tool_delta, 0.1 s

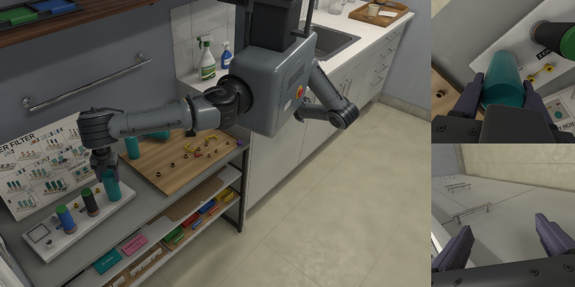R 485 1052 1495, 42 70 58, -37 71 -60, 94. L -429 976 927, -1 100 -1, -100 -1 -2, 58. Base. Camera 1118, 0 65 76, 100 0 0

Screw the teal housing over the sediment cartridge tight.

R501500500 L500499500500500554497 B500500500
